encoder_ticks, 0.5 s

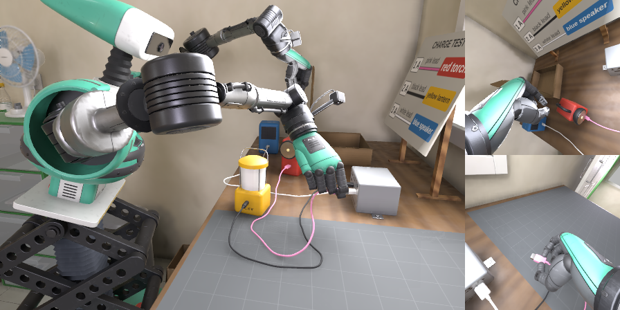R joints 134 44 -112 104 -109 100 -33, 608 -245 80, 32 5 -95, 8 -100 -3, 5, tips 18 33 107, 18 59 108, 7 45 61, -10 44 55, -22 43 50. L joints 147 20 -102 84 84 -99 74, 602 82 251, -3 21 -98, -93 -36 -4, 0, tips 15 -38 124, 17 -57 125, 6 -43 74, -10 -40 66, -22 -39 59. Torso joints 105. Base. Camera 353 -829 351, 7 95 -29, 100 -7 -1
3567,2546,768,3235,807,3183,1676,5,18,33,107,18,59,108,7,45,61,-10,44,55,-22,43,50,3721,2280,886,3008,3001,920,2888,0,15,-38,124,17,-57,125,6,-43,74,-10,-40,66,-22,-39,59,105,0,0,2048

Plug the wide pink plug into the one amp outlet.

3567,2547,767,3234,805,3182,1675,0,18,44,101,20,47,101,7,46,62,-10,44,56,-22,42,49,3719,2276,886,3003,3000,920,2888,0,15,-37,124,17,-57,125,6,-43,74,-10,-40,66,-21,-40,59,105,-37,7,2176
